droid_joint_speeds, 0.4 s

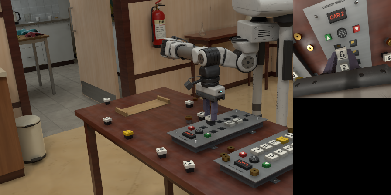R joints -3 105 -84 106 -74 93 -96, 496 398 93, 0 -1 -100, 44 -90 1, 29. Torso joints 570. Base. Camera 781 1646 585, -4 -95 -30, -99 7 -8

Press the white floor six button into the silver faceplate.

[-0.07, -0.06, -0.08, 0.00, -0.08, -0.06, -0.06, 0.83, 0.000, 0.000, 0.000, 0.000]
